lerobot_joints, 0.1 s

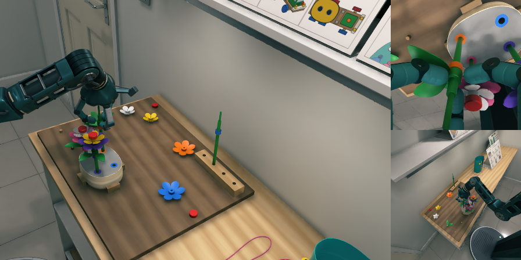R joints 14 3 112 33 -88 141, 426 -9 982, -4 11 -99, -83 -56 -3, 20, tips 0 -18 136, 16 9 137, -16 9 137. Torso joints 835. Base. Camera 119 -850 1634, 49 62 -61, 82 -58 7
{"j1.pos": 13.9, "j2.pos": 2.9, "j3.pos": 112.1, "j4.pos": 33.3, "j5.pos": -87.9, "j6.pos": 141.4, "grip.pos": 14, "thumb_x.pos": 0.0, "thumb_y.pos": -18.4, "thumb_z.pos": 135.5, "index_x.pos": 16.1, "index_y.pos": 9.3, "index_z.pos": 137.3, "middle_x.pos": -15.9, "middle_y.pos": 9.2, "middle_z.pos": 136.9, "t1.pos": 835.5, "forward.pos": 0.0, "left.pos": 0.0, "turn_left.pos": 0.0}

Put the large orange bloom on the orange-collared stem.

{"j1.pos": 13.9, "j2.pos": 3.8, "j3.pos": 114.6, "j4.pos": 33.3, "j5.pos": -90.8, "j6.pos": 143.3, "grip.pos": 14, "thumb_x.pos": 0.0, "thumb_y.pos": -18.3, "thumb_z.pos": 136.6, "index_x.pos": 16.1, "index_y.pos": 9.3, "index_z.pos": 136.3, "middle_x.pos": -16.5, "middle_y.pos": 9.8, "middle_z.pos": 136.9, "t1.pos": 835.5, "forward.pos": 0.0, "left.pos": 0.0, "turn_left.pos": 0.0}
